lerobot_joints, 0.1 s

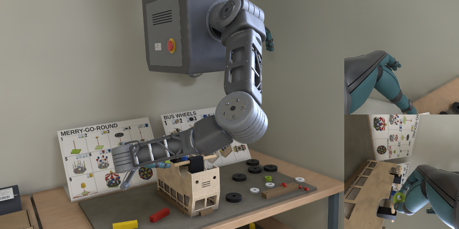R joints -28 37 -111 93 -119 -81 41, -137 -50 209, 90 6 -44, 2 98 19, 13, tips 15 27 124, 16 64 125, 6 45 63, -10 43 55. L joints 49 34 -27 125 40 -115 44, 495 190 552, 0 0 -100, -100 0 0, 96, tips 15 12 123, 21 -106 124, 4 -106 125, -13 -107 122. Torso joints 580. Base. Camera -603 -1075 589, 43 88 -19, 89 -45 -6
{"right_j1.pos": -27.6, "right_j2.pos": 37.0, "right_j3.pos": -111.3, "right_j4.pos": 92.7, "right_j5.pos": -119.1, "right_j6.pos": -81.4, "right_j7.pos": 40.7, "right_grip.pos": 13, "right_thumb_x.pos": 15.4, "right_thumb_y.pos": 26.8, "right_thumb_z.pos": 124.4, "right_index_x.pos": 15.7, "right_index_y.pos": 64.2, "right_index_z.pos": 124.8, "right_middle_x.pos": 6.4, "right_middle_y.pos": 44.9, "right_middle_z.pos": 62.6, "right_ring_x.pos": -9.9, "right_ring_y.pos": 42.9, "right_ring_z.pos": 55.4, "left_j1.pos": 49.4, "left_j2.pos": 34.0, "left_j3.pos": -26.8, "left_j4.pos": 125.3, "left_j5.pos": 40.2, "left_j6.pos": -115.1, "left_j7.pos": 44.0, "left_grip.pos": 100, "left_thumb_x.pos": 15.1, "left_thumb_y.pos": 12.0, "left_thumb_z.pos": 123.1, "left_index_x.pos": 21.1, "left_index_y.pos": -105.7, "left_index_z.pos": 124.2, "left_middle_x.pos": 4.0, "left_middle_y.pos": -106.2, "left_middle_z.pos": 125.3, "left_ring_x.pos": -12.5, "left_ring_y.pos": -106.9, "left_ring_z.pos": 121.5, "t1.pos": 580.4, "forward.pos": 0.0, "left.pos": 0.0, "turn_left.pos": 0.0}

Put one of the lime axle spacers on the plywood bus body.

{"right_j1.pos": -26.1, "right_j2.pos": 37.2, "right_j3.pos": -110.6, "right_j4.pos": 92.3, "right_j5.pos": -118.8, "right_j6.pos": -80.0, "right_j7.pos": 40.7, "right_grip.pos": 0, "right_thumb_x.pos": 16.4, "right_thumb_y.pos": 43.8, "right_thumb_z.pos": 119.9, "right_index_x.pos": 17.9, "right_index_y.pos": 48.4, "right_index_z.pos": 120.0, "right_middle_x.pos": 6.3, "right_middle_y.pos": 45.0, "right_middle_z.pos": 62.9, "right_ring_x.pos": -9.9, "right_ring_y.pos": 42.7, "right_ring_z.pos": 55.5, "left_j1.pos": 49.4, "left_j2.pos": 34.0, "left_j3.pos": -26.8, "left_j4.pos": 125.4, "left_j5.pos": 40.2, "left_j6.pos": -115.1, "left_j7.pos": 44.0, "left_grip.pos": 100, "left_thumb_x.pos": 15.1, "left_thumb_y.pos": 12.0, "left_thumb_z.pos": 123.1, "left_index_x.pos": 21.1, "left_index_y.pos": -105.7, "left_index_z.pos": 124.2, "left_middle_x.pos": 4.0, "left_middle_y.pos": -106.2, "left_middle_z.pos": 125.3, "left_ring_x.pos": -12.5, "left_ring_y.pos": -106.9, "left_ring_z.pos": 121.5, "t1.pos": 580.5, "forward.pos": -0.2, "left.pos": 0.0, "turn_left.pos": 0.0}
